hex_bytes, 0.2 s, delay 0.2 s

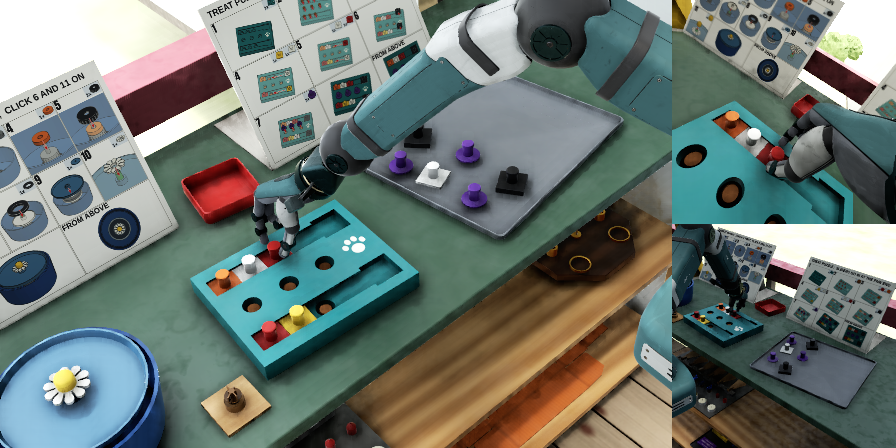R -181 911 935, -19 96 -20, -70 1 71, 16, tips 15 25 125, 15 69 126, 7 43 73. Camera 1785, -6 68 73, 100 9 0

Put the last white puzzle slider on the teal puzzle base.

79A7EB7557F0800837D33800800800800800800800800800
